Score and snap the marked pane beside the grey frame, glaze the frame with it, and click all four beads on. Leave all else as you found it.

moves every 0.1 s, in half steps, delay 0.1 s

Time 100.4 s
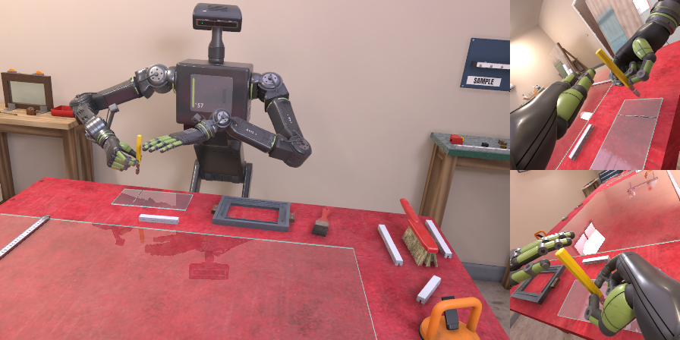C521 R417629579589546494494500400003t517534606i518559607m506545563r490543556l478542551e340608673 L441623574464588470568547556029t555396574i527357596m504347602r482355597l460377585e546620614

R501548508
R502514504500502500500t500502499
hold
L502498502
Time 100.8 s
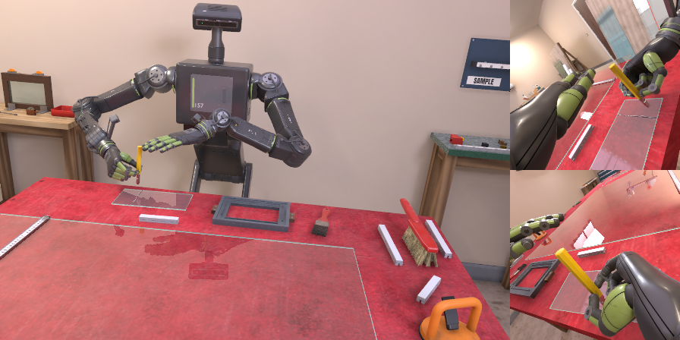C521 R417636580589545494493500400003t517534606i518558607m506545563r490543556l478542551e341611674 L441623574464588470568547556029t555396574i527357596m504347602r482355597l460377585e546620614

hold
hold
R502500500500492500500 L479498504500508500500
R502502500500484498500 L455500507500516500500
R504502500500478496500 L431502511500522502500
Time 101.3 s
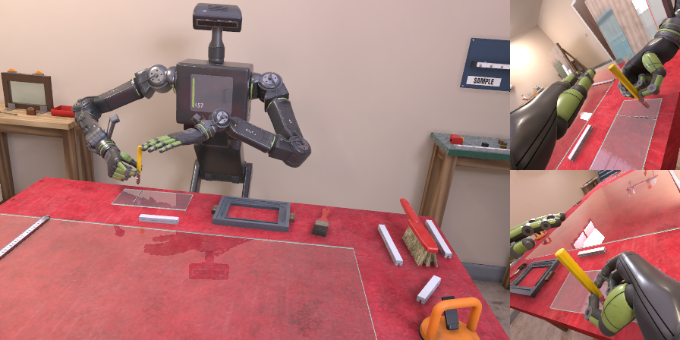C521 R417636580589545496495500400003t517534606i518558607m506545563r490543556l478542551e342612674 L439623574464588471570547554029t555396574i527357596m504347602r482355597l460377585e544620613

R506504501501472494500 L414504513500528502500
R506504501501470494500 L408502513500532500500
R508504501501470494500 L412504511500530500500
R508504501501470494500 L432512511500522502500
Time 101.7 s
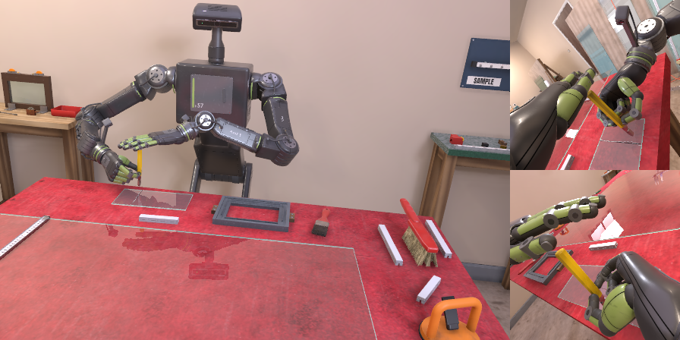C521 R417637580590541514515500401003t517534606i518558607m506545563r490543556l478542551e347619669 L421625577459589479579546539029t555396574i527357596m504347602r482355597l460377585e532617608

R508506501501470494500 L457522508500514502500
R506510503500480498500 L481524504500508502500
R506510503 L496518504
R504506502 L502510504
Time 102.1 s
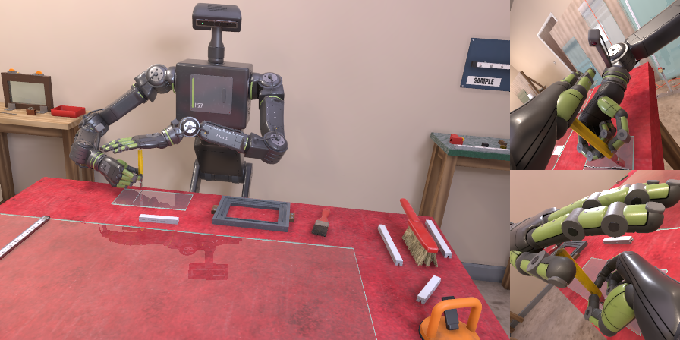C521 R418639581587537532534499406003t517534606i518558607m506545563r490543556l478542551e352623661 L410629579456588484583547529029t555396574i527357596m504347602r482355597l460377585e524616607

R500502502500500500500
R500498502
hold
hold
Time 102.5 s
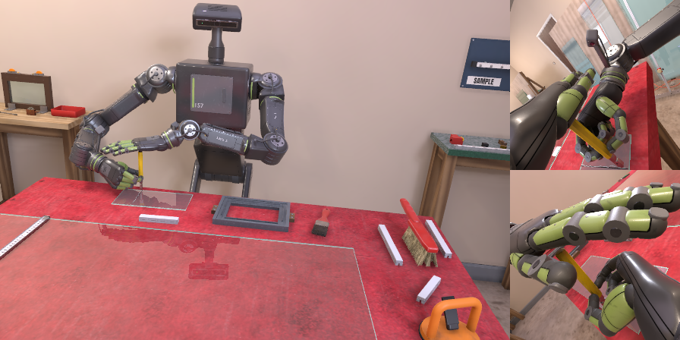C521 R418640581587537532535499406003t517534606i518558607m506545563r490543556l478542551e353623661 L410630579456588484583547529029t555396574i527357596m504347602r482355597l460377585e524617607

R502500502498502500500 L504504502
R502502502 L504510504
L502514504
R502500500 L502512504
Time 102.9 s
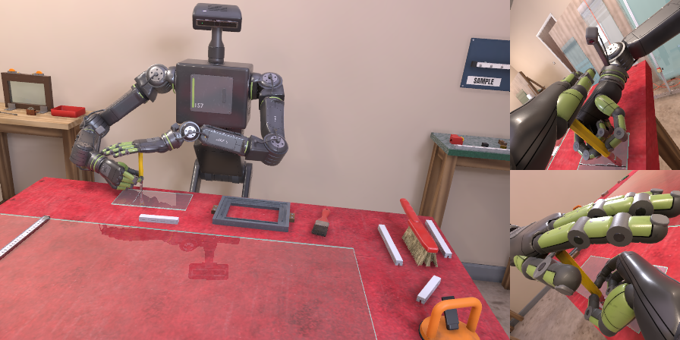C521 R418640581587538531534498406003t517534606i518558607m506545563r490543556l478542551e353624662 L410632579456588485583547529029t555396574i527357596m504347602r482355597l460377585e525618608

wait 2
L502498500
hold
L502498502
L502500502
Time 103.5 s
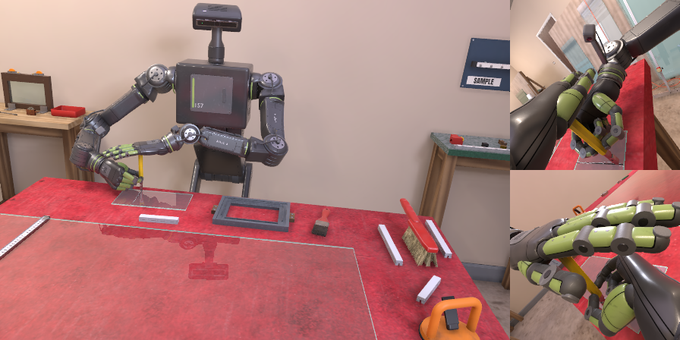C521 R418641581587538531534498406003t517534606i518558607m506545563r490543556l478542551e353624662 L410634579456588484583547529029t555396574i527357596m504347602r482355597l460377585e525619608

L502502502
L502504502
L502504502
L502504502
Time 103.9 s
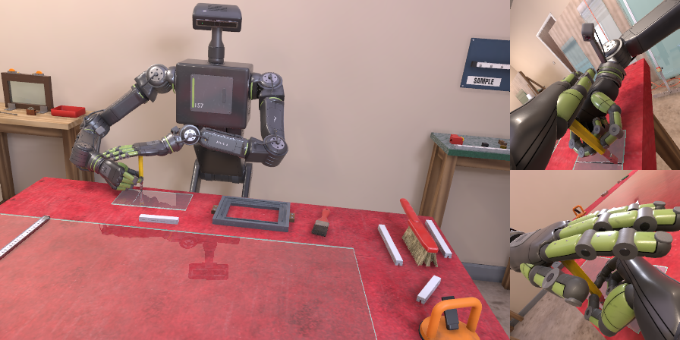C521 R418641581587538531534498406003t517534606i518558607m506545563r490543556l478542551e353624662 L410635580456588484583547529029t555396574i527357596m504347602r482355597l460377585e525619609

L502504502
L502506502
L502498502
hold
L502498500
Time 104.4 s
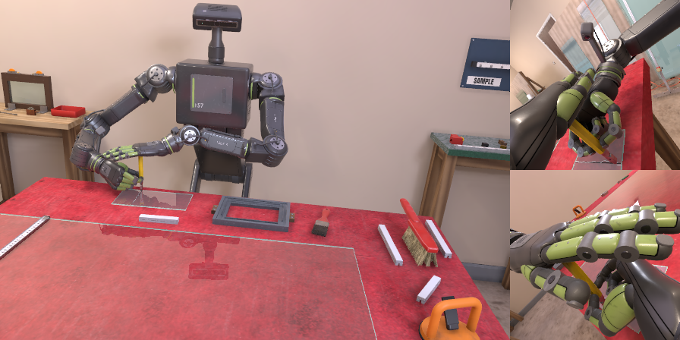C521 R418641581587538531534498406003t517534606i518558607m506545563r490543556l478542551e353624662 L410635580456588484583547529029t555396574i527357596m504347602r482355597l460377585e525619609

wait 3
R502498502
L504500502
R502500502 L504502502
hold
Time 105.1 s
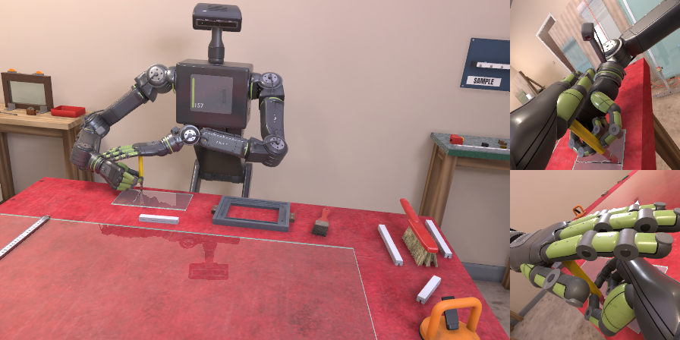C521 R418641581587538531534498406003t517534606i518558607m506545563r490543556l478542551e353624662 L410635580456588484583547529029t555396574i527357596m504347602r482355597l460377585e525619609

R502502502 L500502500
L500504500
R502504500t499503499i501494497
R502498500t499504499i501493496 L502498502
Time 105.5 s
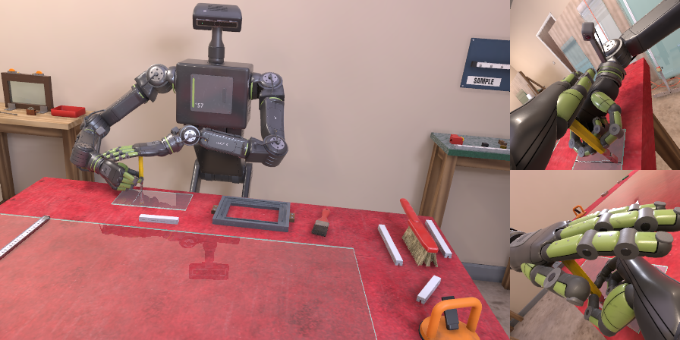C521 R418641581587538531534498406003t518534606i518558607m506545563r490543556l478542551e353624662 L410635580456588484583547529029t555396574i527357596m504347602r482355597l460377585e525619609

hold
R502498502t499505498
hold
hold
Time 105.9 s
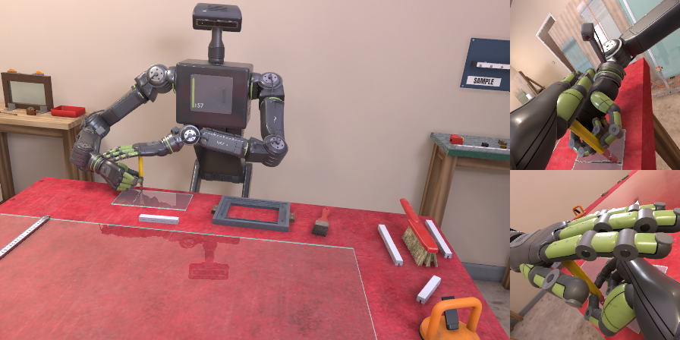C521 R418641581587538531534498406003t517533606i518558607m506545563r490543556l478542551e353624662 L410635580456588484583547529029t555396574i527357596m504347602r482355597l460377585e525619609

hold
R502498502t500503499i501495497 L502502502
R502498504 L502502504
L504502504
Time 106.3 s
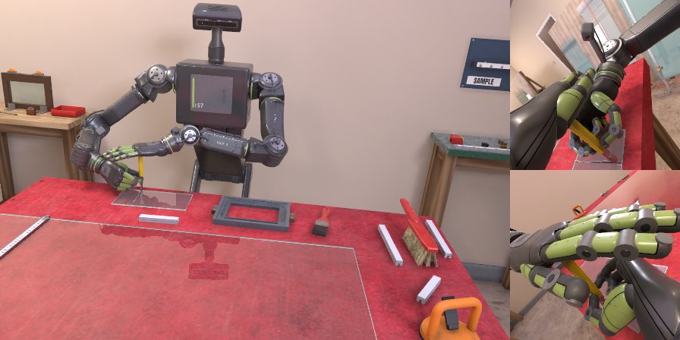C521 R418641581587538531534498406003t517533606i518558607m506545563r490543556l478542551e353624662 L410635580456588484583547529029t555396574i527357596m504347602r482355597l460377585e525620609

hold
hold
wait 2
L502506502
L502510502
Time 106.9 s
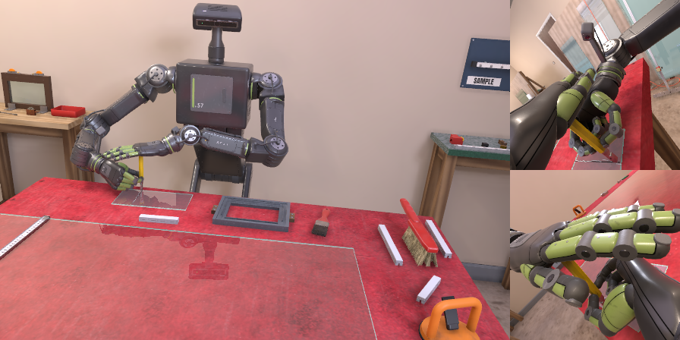C521 R418641581587538531534498406003t517533606i518558607m506545563r490543556l478542551e353624662 L410635580456588484583547529029t555396574i527357596m504347602r482355597l460377585e525620609

L502514502
L502518502
L502522502
L504526500
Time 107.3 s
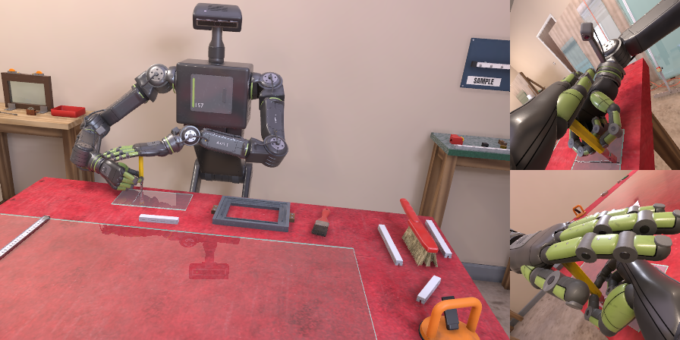C521 R418641581587538531534498406003t517533606i518558607m506545563r490543556l478542551e353624662 L410635580455588484583547529029t555396574i527357596m504347602r482355597l460377585e525620609

hold
hold
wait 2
R500498498
hold
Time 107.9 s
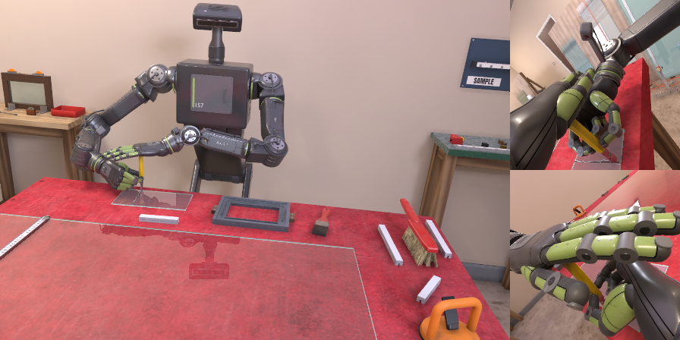C521 R418641581587538531534498406003t517533606i518558607m506545563r490543556l478542551e353624662 L410635580456588484583547529029t555396574i527357596m504347602r482355597l460377585e525620609

hold
hold
R502498504 L504526504
R501498508 L503526510
R501498512 L505526513
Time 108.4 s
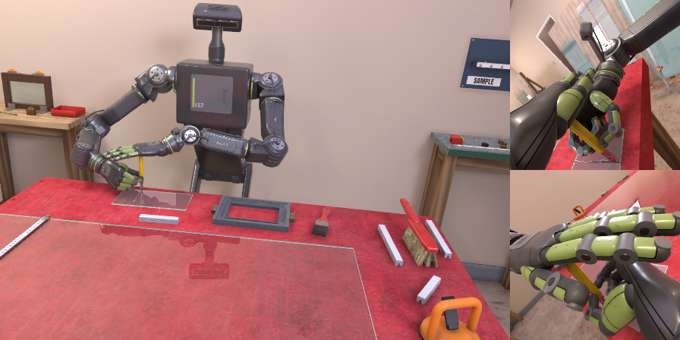C521 R418641581587538531534498406003t517533606i518558607m506545563r490543556l478542551e353624662 L410635581456588484583547529029t555396574i527357596m504347602r482355597l460377585e525620609

R501498512 L505524513
hold
R502498502 L504524502
Rt500504498i501493496
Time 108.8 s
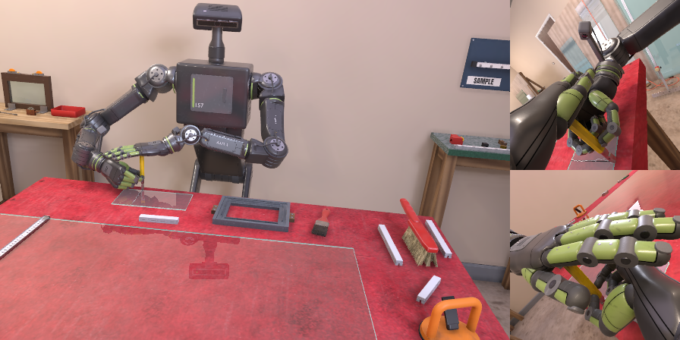C521 R418641584587538531534498406003t516533607i518558607m506545563r490543556l478542551e352624664 L410636583456588484584547529029t555396574i527357596m504347602r482355597l460377585e525621610

Rt500503498i501495497
hold
L502508500
L502496500
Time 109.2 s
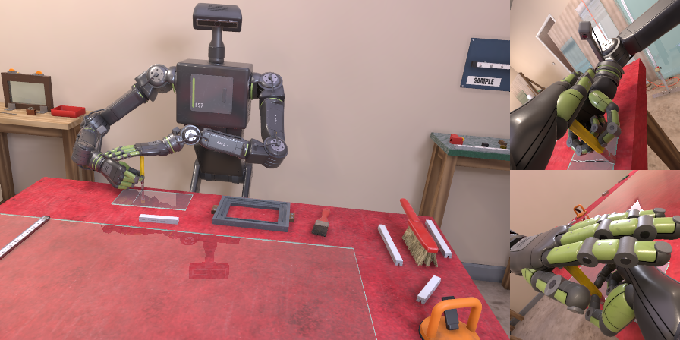C521 R418641584587538531534498406003t516533606i518558607m506545563r490543556l478542551e352624664 L410636583456588484583547529029t555396574i527357596m504347602r482355597l460377585e525622610

R500492500 L502486500
R502486502 L502474502
R502482502 L502456502
R502480502 L502444502
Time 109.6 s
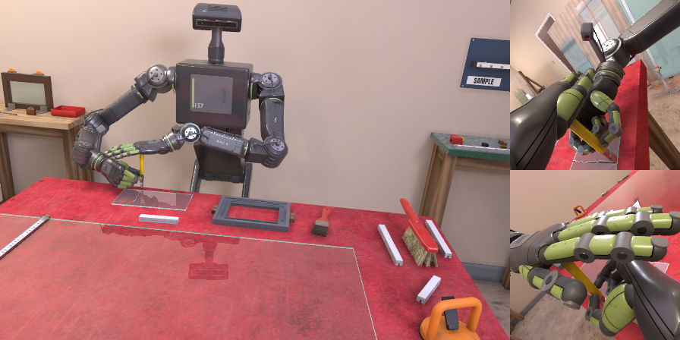C521 R418639583587538531534498406003t516533606i518558607m506545563r490543556l478542551e351623664 L410632583456589485583546530029t555396574i527357596m504347602r482355597l460377585e525619609

R502474502 L502450502
R502474502 L502466502
R502482502 L502482502
hold
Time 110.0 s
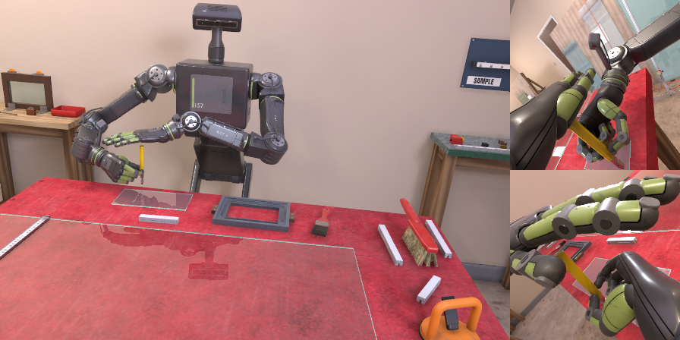C521 R418635584587538531534498406003t516533606i518558607m506545563r490543556l478542551e350621664 L410624583456588484583547529029t555396574i527357596m504347602r482355597l460377585e524616607

hold
R502498500
L502496500
R502492502 L502490500
R504488500 L506484501
